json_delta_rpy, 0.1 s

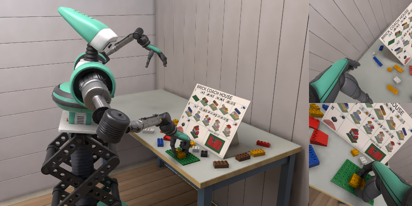R 436 -229 784, 0 2 -100, 97 26 1, 29, tips 13 23 123, 23 67 124, 7 68 124, -10 43 55, -22 42 51. L 447 313 1113, 0 0 -100, -100 -1 0, 96, tips 15 12 123, 21 -106 124, 4 -106 125, -13 -107 122, -28 -104 102. Base. Camera 49 -1446 1426, 20 93 -30, 98 -22 -1

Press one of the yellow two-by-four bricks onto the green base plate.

{"right": {"position": {"x": -0.4, "y": -0.3, "z": 11.9}, "grip": 0.52, "thumb": {"thumb_x": 1.1, "thumb_y": -6.3, "thumb_z": 0.9}, "index": {"index_x": 0.1, "index_y": 8.8, "index_z": 0.9}, "middle": {"middle_x": 0.0, "middle_y": 8.6, "middle_z": 1.0}}}
